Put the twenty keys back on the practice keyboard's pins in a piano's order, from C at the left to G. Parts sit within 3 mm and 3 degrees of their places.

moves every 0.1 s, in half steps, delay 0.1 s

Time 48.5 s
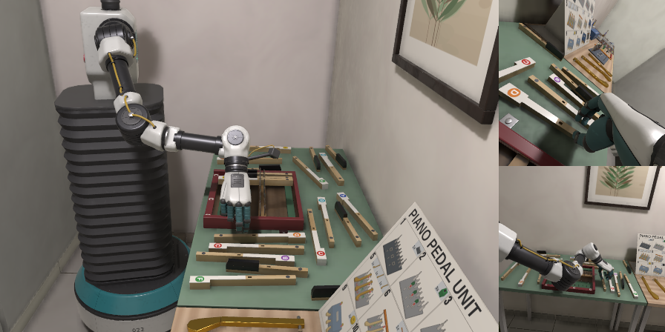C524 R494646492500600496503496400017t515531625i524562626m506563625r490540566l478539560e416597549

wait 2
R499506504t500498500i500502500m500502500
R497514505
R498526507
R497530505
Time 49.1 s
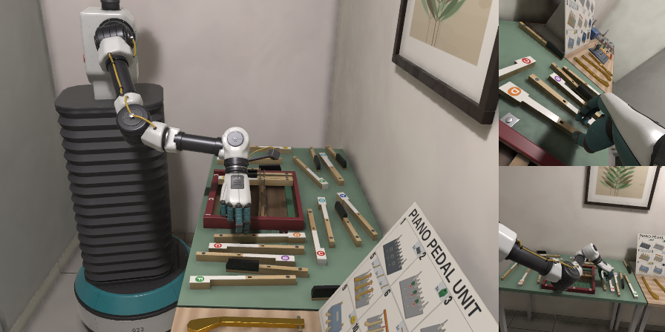C524 R494648492500600496503496400019t515530625i524564626m506564625r490540566l478539560e416598549

R497530505
R499524502
R499514502
R499506502
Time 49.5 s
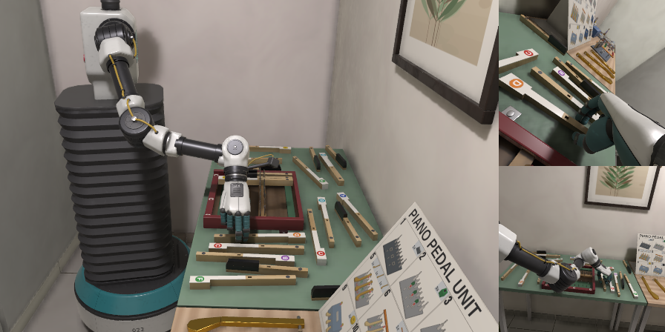C524 R494654493500600496503496400020t515529625i524564626m506565625r490540566l478539560e417601552

hold
hold
hold
Rt500506500i500494500m500495500
hold
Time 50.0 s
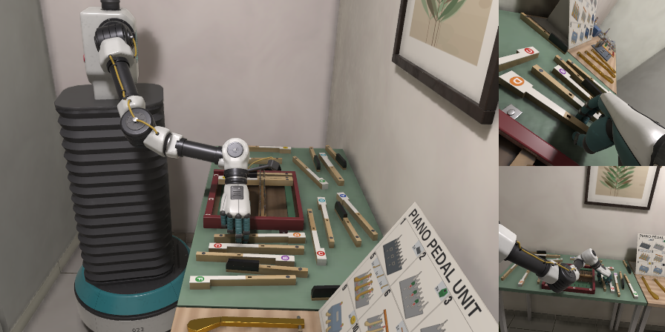C524 R494656493500600496503496400020t515529625i524564626m506565625r490540566l478539560e418601553

Rt500506500i500493500m500495500
Rt500506500i500493500m500495500
Rt500501499i500498499m500495500
Rt500505498i499496498m500499499
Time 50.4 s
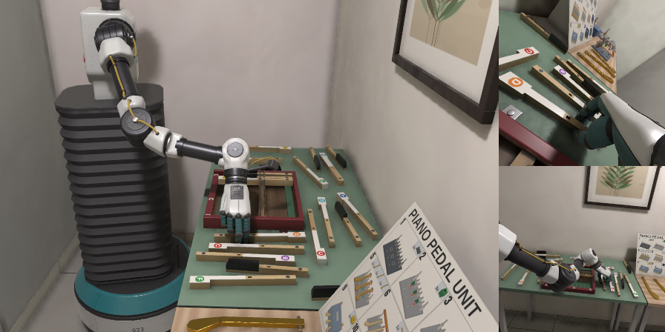C524 R494655493500600496503496400010t515534626i525558627m506559626r490540566l478539560e418601553

Rt501511497i498494498m500497498r500500499l500500498
Rt502517495i498492498m500496497r500500497l501500497
R499492502t502518494i498491497m500494497
R499482502r500500497l501501497
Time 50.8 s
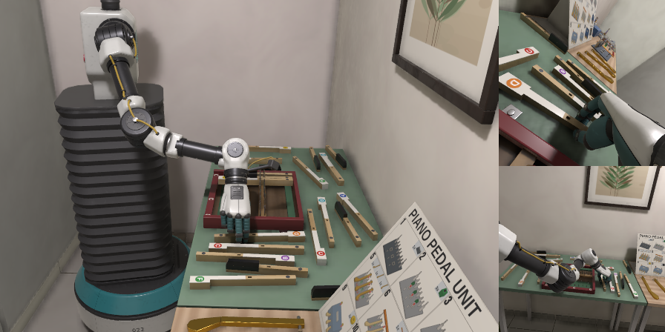C524 R494655493500600496503496400008t515535625i524558626m506559625r490540564l479539558e418601553

R498462500t502516495m499493497r500500497
R496438501i498490497l501501498
R497424503r500500497l500500498
R499426502
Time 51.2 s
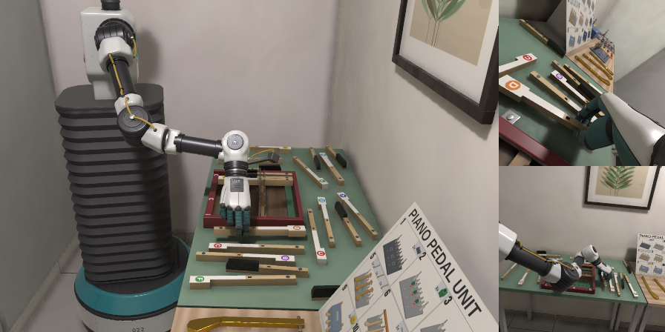C524 R494648493500600495503495400008t514535625i524558626m506558625r490540561l479540555e416599550

R499446502r500501497l500500498
hold
R499490502
R499496502r500501498l500501499
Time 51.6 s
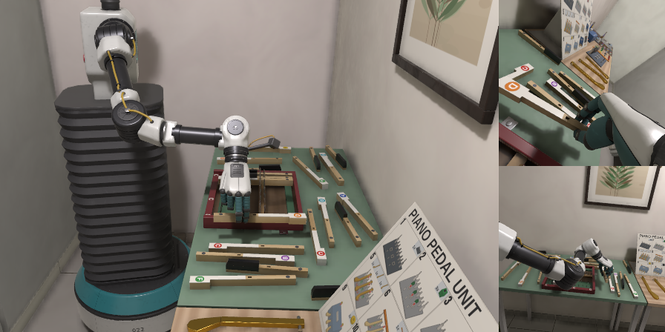C524 R494640493500600496503496400008t514535625i524557626m506558625r490541558l479540553e414594545

hold
R499492502
R502480508502496500500r499501499l500501499
R508468516502488500500
R522460538500468500500
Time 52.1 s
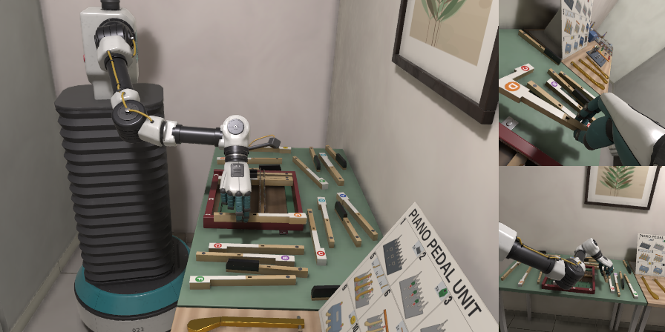C524 R494639493500600496504496400008t514535625i524557626m506558625r490542556l478541551e414593545

R538462561500448500500
R550472582500430500500
R557486595500420500500
R556494599500412498500
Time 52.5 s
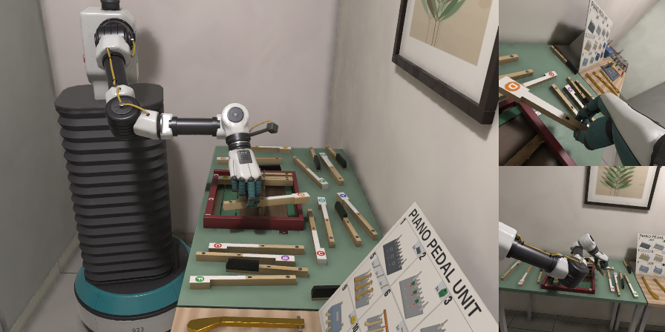C524 R500633503501600496533496406008t514535625i524557626m506558625r490542556l478542551e410589541

R553498598501412498500
R546496594501410498500
R542496593502412500500
R536494588500412498500
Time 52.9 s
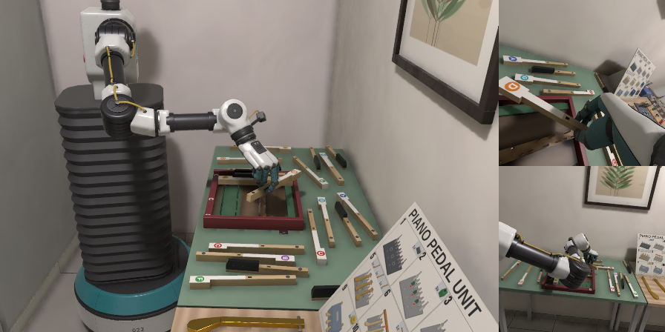C524 R511633521503600498579496439008t514535625i524557626m506558625r490542556l478542551e408588540

R532496587501412498500
R527496584501410498500
R522496581502412500500
R517496578502412500500
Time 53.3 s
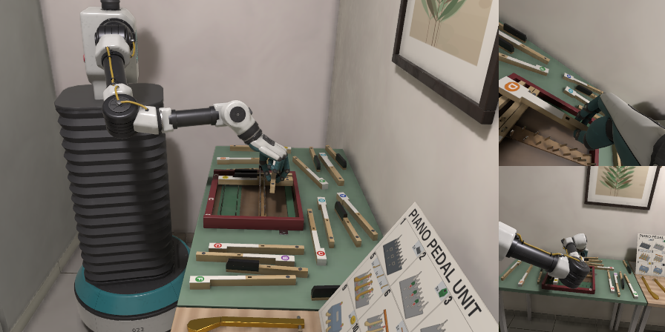C524 R517633538504600500600496493008t514535625i524557626m506558625r490542556l478542551e410588540

R513496577502412500500
R506494575501410498500
R502494574501410498500
R497494569500410498500
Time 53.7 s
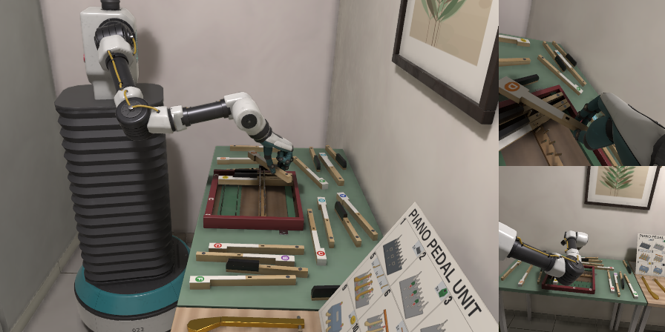C524 R520633552504600503587495549008t514535625i524557626m506558625r490542556l478542551e419592546

R492496566500412500500
R485496564500412500500
R482498558500416500500
R481508548500430500500
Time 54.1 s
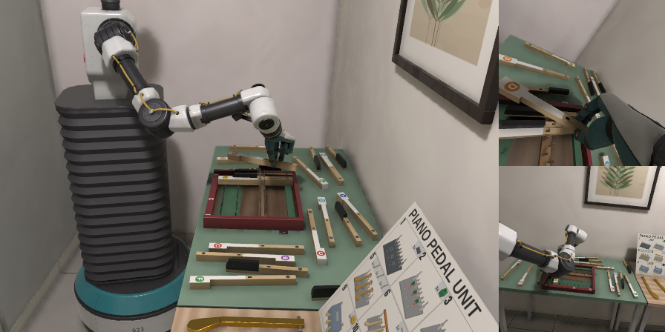C524 R519633565502600505545495589008t514535625i524557626m506558625r490542556l478542551e433595557

R484520535500448500500
R486526520500470500500
R492522508500486500500
R494512501
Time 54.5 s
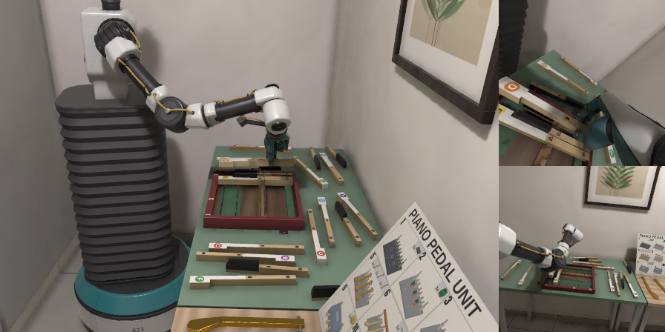C524 R517636572501600506509494599008t514535625i524557626m506558625r490542556l478542551e441595566

hold
hold
hold
hold
R499504502498500499500
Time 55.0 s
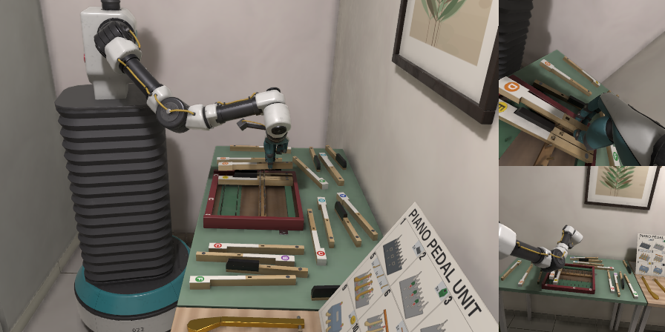C524 R516638572500600506507494600008t514535625i524557626m506558625r490542556l478542551e442596567

R499510504496502499500
R499514504
R499510502
R496508501498500499500
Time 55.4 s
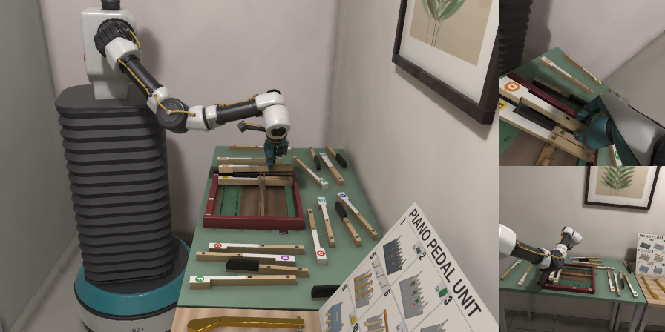C524 R516641573500600504508496600008t514535625i524557626m506558625r490542556l478542551e442597568

R496506501499500494500
R495508503498500492500
R494506501500500492500
hold
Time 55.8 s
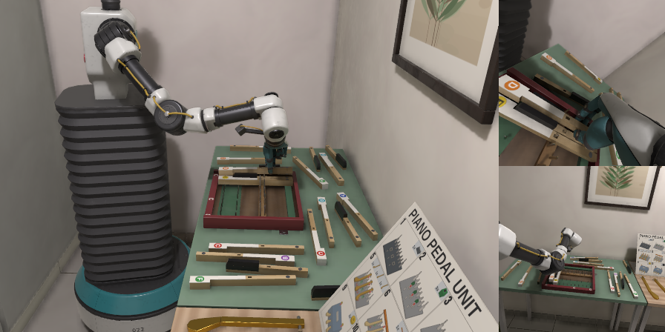C524 R516643573504600503508497600008t514535625i524557626m506558625r490542556l478542551e440598567

R496500501t504516494i498490496m500494497r500501500
R497502503499498496500
R497504503499498494500
R496502501
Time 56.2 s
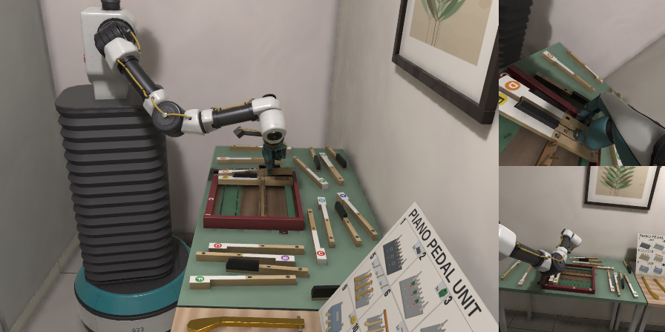C524 R516644573506600503507496600008t515535625i524557626m506558625r490543556l478542551e438599567

hold
hold
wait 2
Rt501508498i499495498m500497499
Rt499500500i500499500m500499500
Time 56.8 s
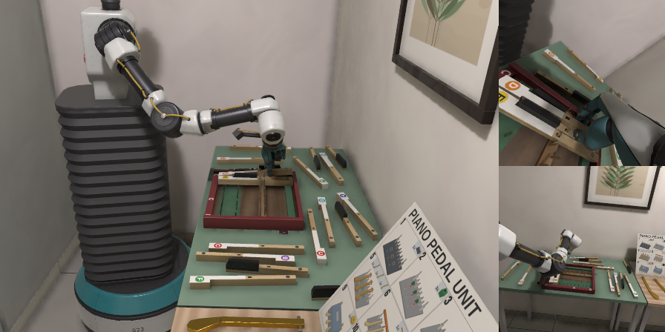C524 R516645573508600503507497600008t515535624i524557626m506558625r490543556l478542551e437600566

Rt500498500i500502500m500502500
Rt500496500i500504500m500504500
Ri500504500m500504500
Rt500498500i500505500r500499501l500500501
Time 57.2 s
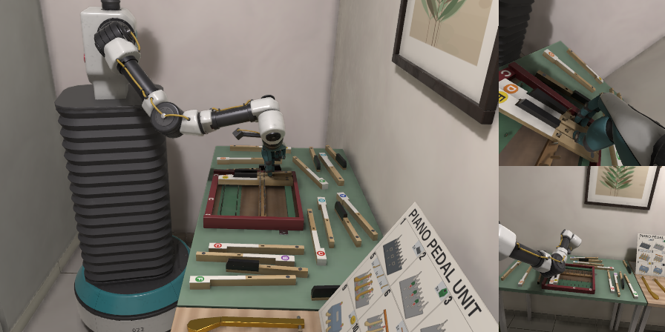C524 R516645573508600503507497600015t515531625i524560626m506561625r490543556l478542551e437600566

Rr500498503l500498504
Rt501501500i500501499r500497504l500499503
Rr500499506l501498505
Rl501500503
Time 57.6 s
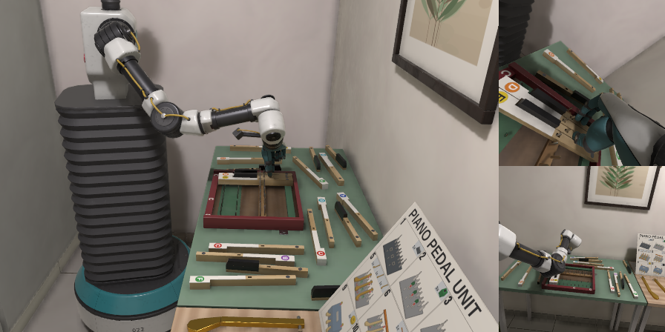C524 R516645573508600503507497600018t515530625i524563626m507563625r490540560l478540554e437600566

R497488503r500500502l500501503
R497474503r500500502l500500502
R493460506t500499500i500501500m500501500r500500502
R486450512500498500500r500500502
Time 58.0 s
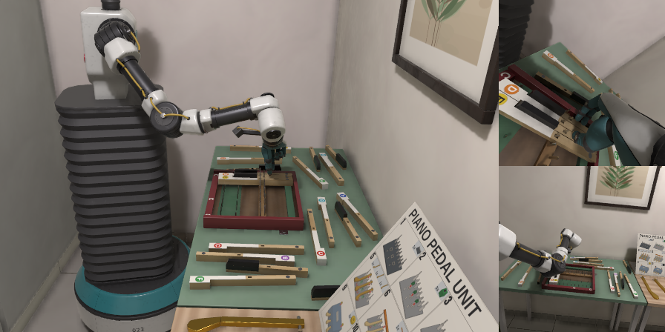C524 R516642573508600503507497600017t515531625i524563625m507563625r490540564l478540558e437599566

R470456530500494502500r500500502l501500501
R449474552501488506500l501500501
R430494575502484508500
R417508587500482508500
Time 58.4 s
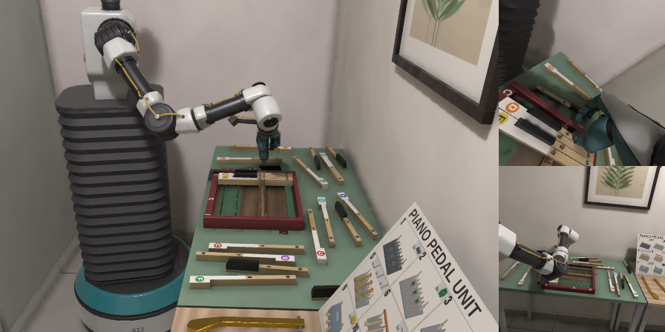C524 R510636579506600504502496600019t515530625i524564625m507564625r490540566l479540559e433600562

R418524584500482508500t500501500i500499500m500499500
R431544571501484506500
R454550549501490506500
R476542527501494504500
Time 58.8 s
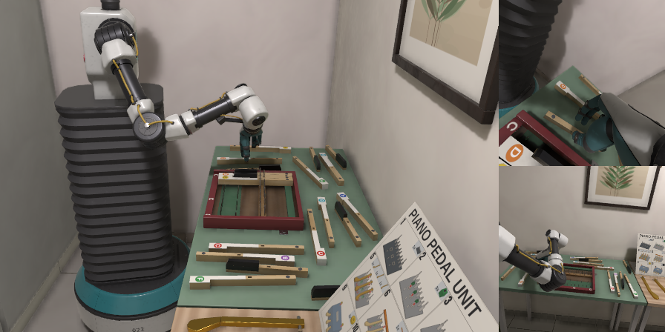C524 R495642594501600504491496600018t515531625i524563625m507563625r490540566l479540559e424607563

R490522511
R499508502
hold
hold
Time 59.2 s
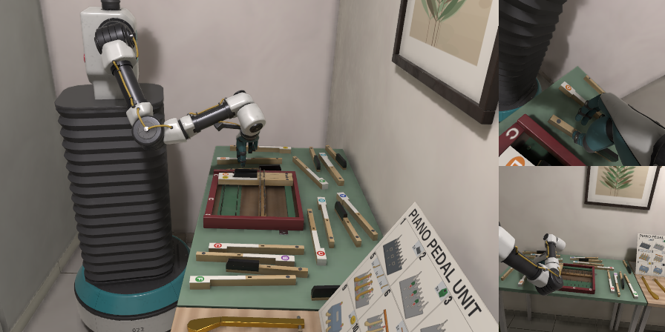C524 R494647596499600504490496599017t515531625i524563625m507563625r490540566l479540559e422611566

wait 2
R499506502t500499500i500501500m500501500
R499514502500500498500
R499526502
R499530502
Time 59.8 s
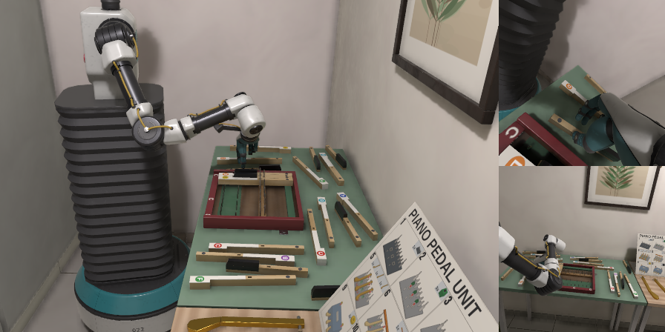C524 R494649596500600504490496599019t515530625i524564625m507564625r490540566l479540559e422611567

R499530502
R499524502
R498514500
R499506502
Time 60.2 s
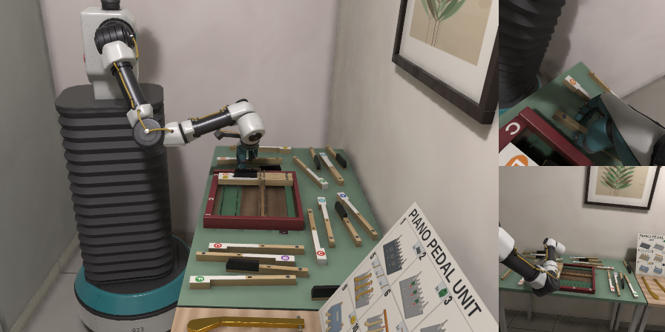C524 R494655596500600504490496599019t515530625i524564625m507564625r490540566l479540559e421613569

hold
R499498502
hold
Rt500506500i500495500m500495500
hold
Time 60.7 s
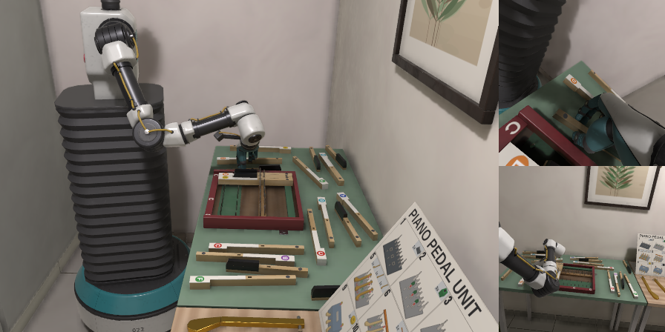C524 R494656596500600504490496599019t515530625i524564625m507564625r490540566l479540559e421614570

Rt500506500i500495500m500495500
Rt500506500i500495500m500495500
Rt500504498i499498499m500498499
Rt501509497i499497499m499496498r500500499l500500499
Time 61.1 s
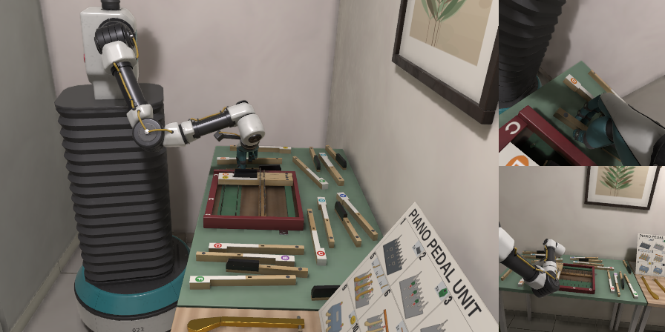C524 R494655596500600504490496599009t515535626i524559626m507559626r490540566l479540559e421613570

Rt501515494i498495497m499494496r500500497l500500497
Rt501516495i499493498
R499490502m500493497r500500497l501500497
R499482502r500500497
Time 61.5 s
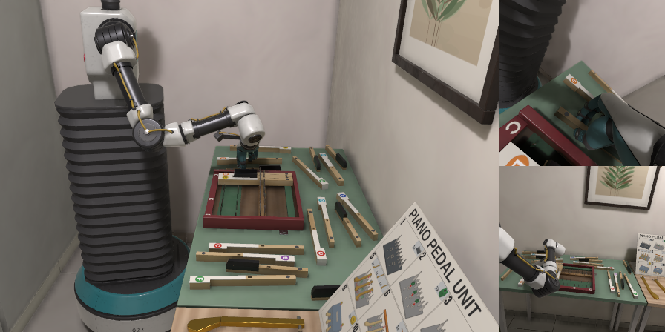C524 R494656596500600504490496599008t515536624i524559625m506559625r490540563l479540557e421613570

R498462500l501501498
R498440500r500500497l500500498
R498426500
R497428503i498493497r500501497l500500498
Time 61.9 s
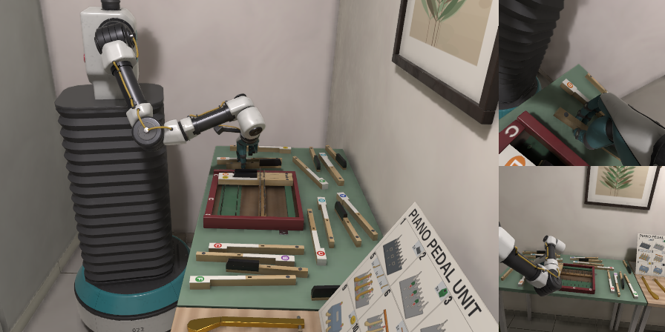C524 R494648596500600504490496599008t515536625i524559626m507559625r490540560l479540554e421612567

R497448503
R499472502
Rr500501498l500501498
hold
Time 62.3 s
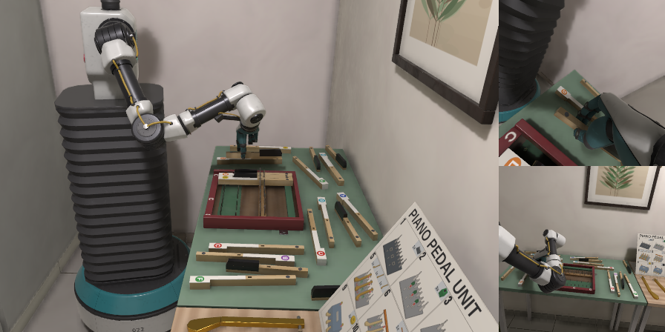C524 R494640596500600504490496599008t515536625i523559625m507559625r490541558l479540552e422608563

hold
Rr499502499l500501500
R499494502
R500482500500504500500
R501468498500512500500
R506460490500530500500
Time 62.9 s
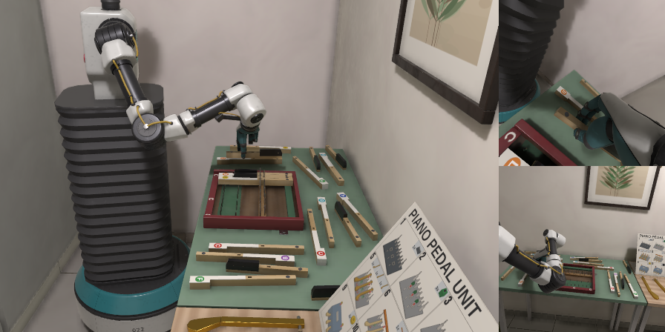C524 R494639596500600504490496599008t515536625i523559625m507559625r490543556l478542551e423608563

R510464481500548500500
R516474473500568500500
R519488470500578500500
R521494468500586500500
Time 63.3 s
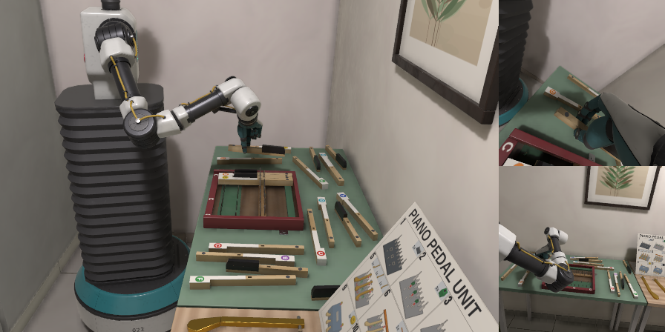C524 R496633593501600504519496598008t515536625i523559625m507559625r490543556l478542551e418602553

R521496468500588500500
R523496469500588500500
R523498469500586498500
R523498469500586498500
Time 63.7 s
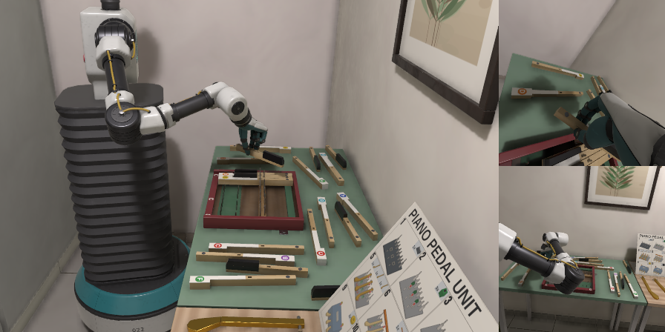C524 R500633586502600503569497572008t515536625i523559625m507559625r490543556l478542551e408595544

R523498469500586498500
R523498467502588500500
R523498467500588500500
R523498467500588500500
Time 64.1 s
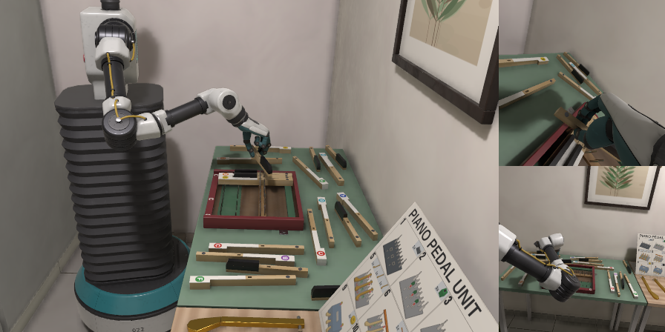C524 R505633580504600502597496524008t515536625i523559625m507559625r490543556l478542551e405602549

R523498469500588500500
R523498467500588500500
R523498467499588502500
R523498467499588502500
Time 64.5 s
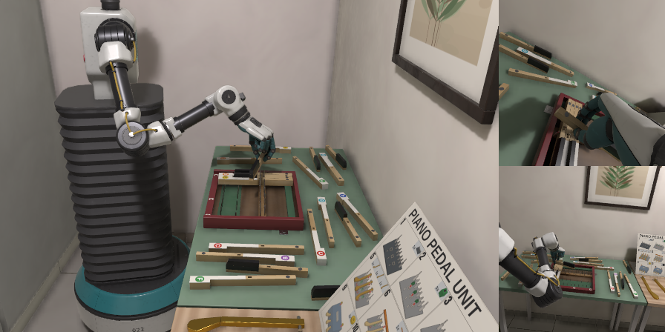C524 R510633573505600501594495467008t515536625i523559625m507559625r490543556l478542551e411616567

R523498469499588502500
R521498470498588500500
R521498470500588500500
R521498470500586500500
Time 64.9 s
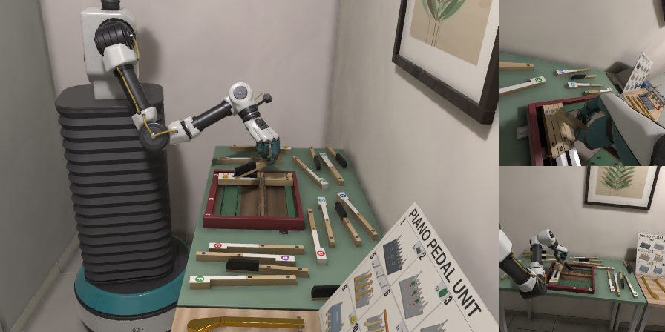C524 R515633566505600498561496421008t515536625i523559625m507559625r490543556l478542551e424619585

R520498472500582500500
R517510479498568500500
R511522485498550500500
R504528491500530500500
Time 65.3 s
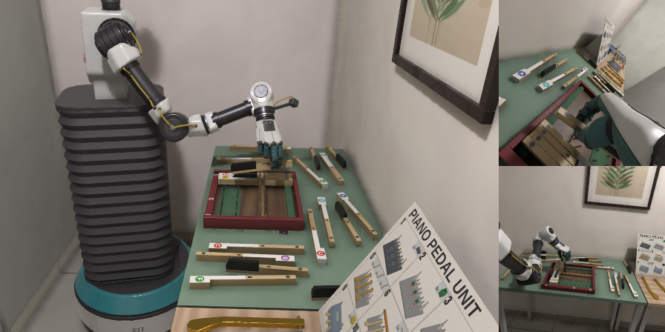C524 R519634560504600496513496401008t515536625i523559625m507559625r490543556l478542551e438613593

R501522496500514500500
R500510498
hold
hold
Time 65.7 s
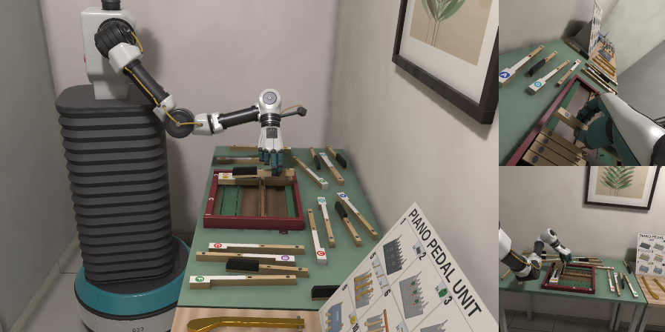C524 R520639559503600496499496400008t515536625i523559625m507559625r490543556l478542551e441612595

R497496503
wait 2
Rt501514495i500494498m499492496
hold
R498502500500502502500
R498508500
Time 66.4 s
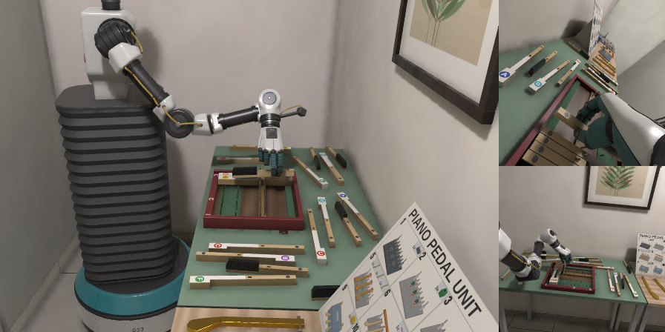C524 R520639559503600496499496400008t515536624i524559625m506559625r490543556l478542551e441612595

R498512500
R498510500
R496510501501500498500
R496506501500500494500
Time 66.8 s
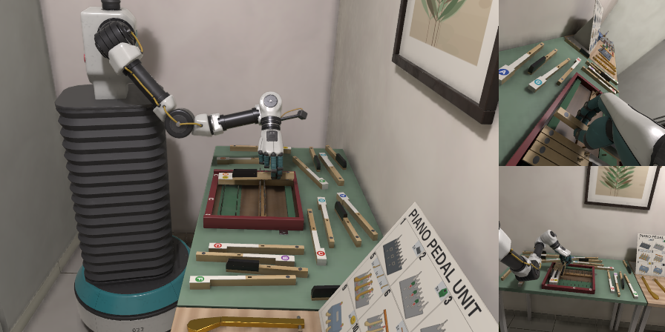C524 R520641559502600496498496400008t515536624i524559625m506559625r490543556l478542551e441612596

R494506501500500492500
R494506501500500490500
R496506501
R498502500500500494500
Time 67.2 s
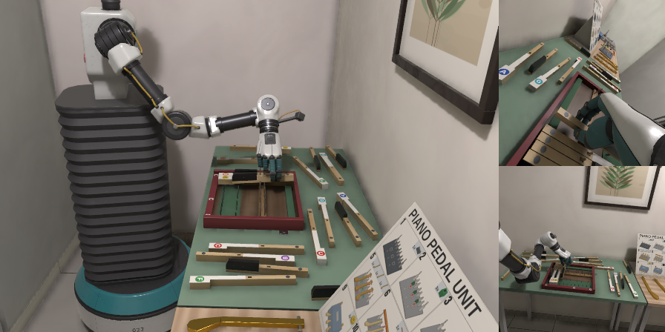C524 R519644559506600496498496400008t515536624i524559625m506559625r490543556l478542551e438614595

R499502502
R495504503499500494500
hold
R496498501499500496500
